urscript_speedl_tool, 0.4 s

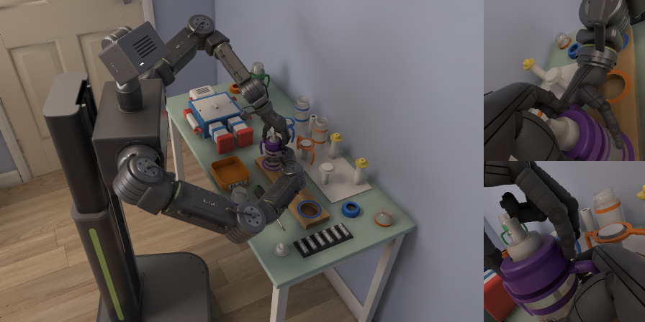R 119 1075 1224, -66 42 62, 69 0 73, 50, tips 12 5 104, 18 68 105, 4 69 105, -10 68 102, -23 65 92. L 118 1016 1224, -2 100 1, -92 -2 39, 53, tips 13 -5 105, 20 -71 106, 5 -70 105, -8 -33 51, -17 -33 46. Base. Camera 1147, 0 67 74, 100 0 0

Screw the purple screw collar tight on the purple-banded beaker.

speedl(in_tool([0.000, -0.001, -0.001, 0.00, 0.00, 0.00]), a=5) # right
rq_move(142) # right
set_thumb([0.000, 0.000, 0.000]) # right
set_index([0.000, 0.000, 0.000]) # right
set_middle([0.000, 0.000, 0.000]) # right
set_ring([0.000, 0.000, 0.000]) # right
set_little([0.000, 0.000, 0.000]) # right
speedl(in_tool([-0.002, -0.004, 0.001, 0.02, -0.01, 1.66]), a=5) # left
rq_move(133) # left
set_thumb([0.000, 0.000, 0.000]) # left
set_index([0.000, 0.000, 0.000]) # left
set_middle([0.000, 0.000, 0.000]) # left
set_ring([0.000, -0.002, -0.007]) # left
set_little([-0.001, -0.003, -0.005]) # left
set_base([0.000, 0.000, 0.000])
